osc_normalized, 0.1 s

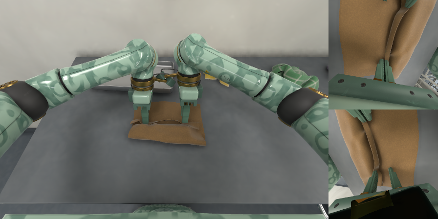R 431 -69 886, -37 1 -93, 93 -2 -37, 30. L 423 64 877, -37 1 -93, -93 2 37, 2. Base. Head 0 55. Camera 156 0 1317, 57 0 -82, 0 -100 0

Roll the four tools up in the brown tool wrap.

[0.018, 0.003, 0.052, 0.014, -0.011, -0.002, 0.23, 0.000, 0.000, 0.000, 0.000, 0.000, 0.000, 0.95, 0.000, 0.000, 0.000, 0.000, 0.000]
